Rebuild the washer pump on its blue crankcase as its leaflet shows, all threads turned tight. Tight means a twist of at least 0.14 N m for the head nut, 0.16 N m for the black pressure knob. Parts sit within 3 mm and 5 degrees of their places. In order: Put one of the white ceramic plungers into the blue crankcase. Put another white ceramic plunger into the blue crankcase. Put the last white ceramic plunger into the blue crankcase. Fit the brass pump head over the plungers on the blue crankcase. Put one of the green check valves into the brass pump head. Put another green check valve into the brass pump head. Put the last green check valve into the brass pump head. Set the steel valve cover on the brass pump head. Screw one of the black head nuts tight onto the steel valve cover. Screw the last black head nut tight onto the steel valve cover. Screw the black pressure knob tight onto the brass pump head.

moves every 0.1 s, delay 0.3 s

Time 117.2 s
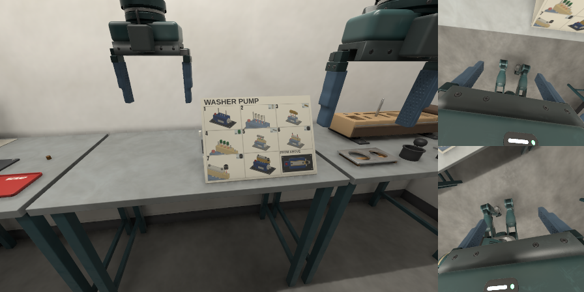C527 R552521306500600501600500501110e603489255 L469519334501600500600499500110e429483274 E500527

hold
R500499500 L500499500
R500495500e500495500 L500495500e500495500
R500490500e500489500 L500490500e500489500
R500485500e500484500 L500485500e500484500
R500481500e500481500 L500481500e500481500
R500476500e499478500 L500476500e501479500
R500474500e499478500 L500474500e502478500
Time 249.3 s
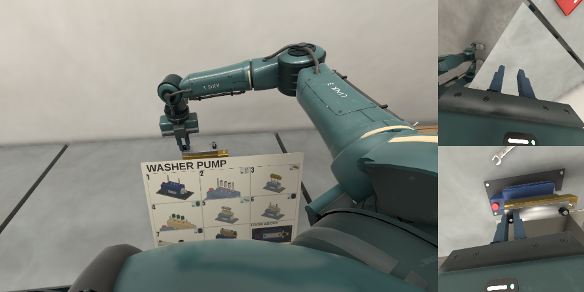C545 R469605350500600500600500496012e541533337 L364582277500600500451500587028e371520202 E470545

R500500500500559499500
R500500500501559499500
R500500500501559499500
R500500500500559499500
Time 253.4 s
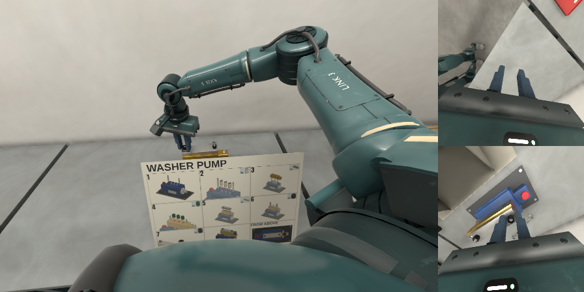C545 R469604350500600500402500517021e539526336 L364582277500600500451500587028e371520202 E470545

R500500500499440500500e501501500
R500500500499440500500
R500500500499440500500
R500500500500440500500
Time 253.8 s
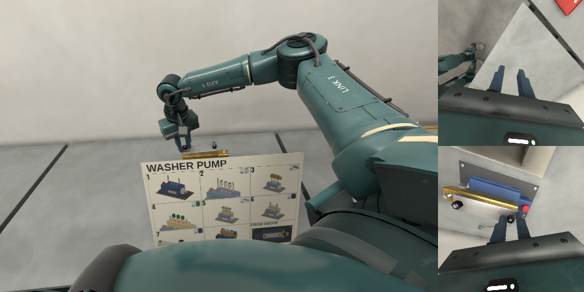C545 R469604350500600500423500436021e540529336 L364582277500600500451500587028e371520202 E470545

R500500501500440501500
R500500500499440501500
R500500500499440500500
R500500500500440500500e499499500
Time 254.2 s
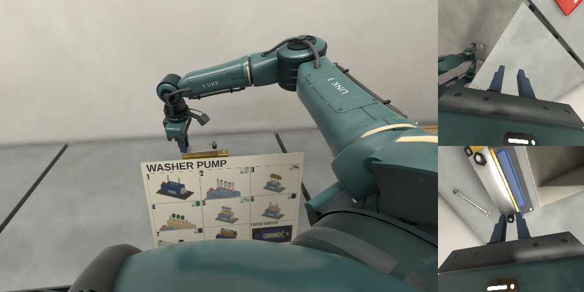C545 R469604350500600500500500400021e540530336 L364582277500600500451500587028e371520202 E470545

R500500500500440500500
R500500499500440500500
R500500500499440500500
R500500500499440500500
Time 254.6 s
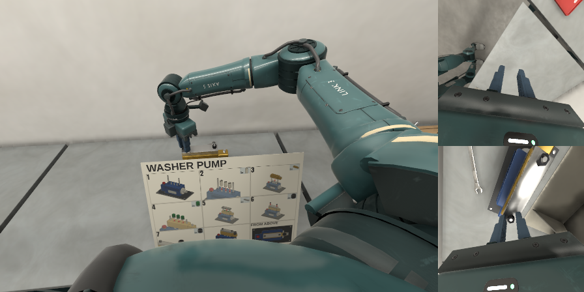C545 R469604350500600500583500444021e541532337 L364582277500600500451500587028e371520202 E470545

R500500500500440500500
R500500500500440500500
R500500500500453500500
R500500500500476500500
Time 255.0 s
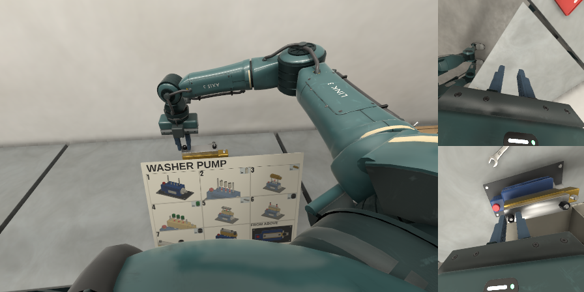C545 R469604350500600500599500517021e541533337 L364582277500600500451500587028e371520202 E470545

R500500500500493500500
hold
hold
R500500500500500500479
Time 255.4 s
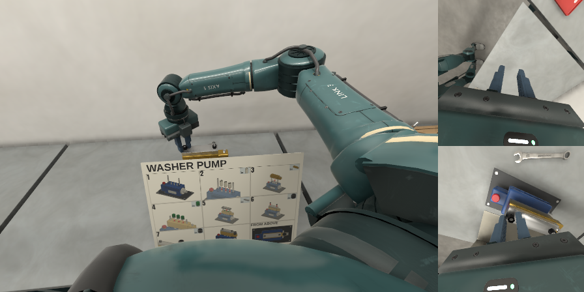C545 R469604350500600500576500565021e542534337 L364582277500600500451500587028e371520202 E470545

hold
hold
hold
hold
hold
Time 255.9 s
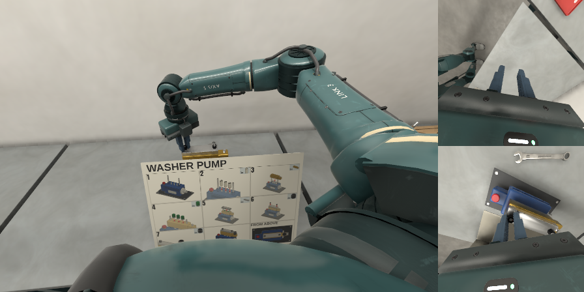C545 R469604350500600500575500566012e542534337 L364582277500600500451500587028e371520202 E470545

R500500500500513500500e498497500
R500500500500536500500
R500500500500554500500
R499500500500560500500
R499500500500560500500e499494499
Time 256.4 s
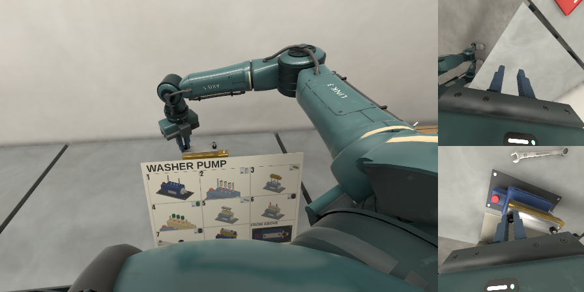C545 R469605350500600500588500547012e541534337 L364582277500600500451500587028e371520202 E470545

R500500500500560500500
R500500500501560500500
R500500500501560500500
R500500500500560500500
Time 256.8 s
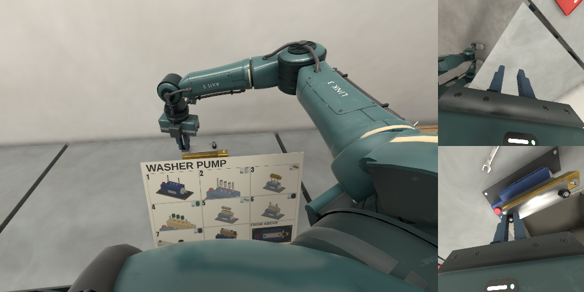C545 R469604350500600500596500473012e541532337 L364582277500600500451500587028e371520202 E470545

R500500500500560499500
R500500500501560499500
R500500500501560499500e498493499
R500500500500560499500
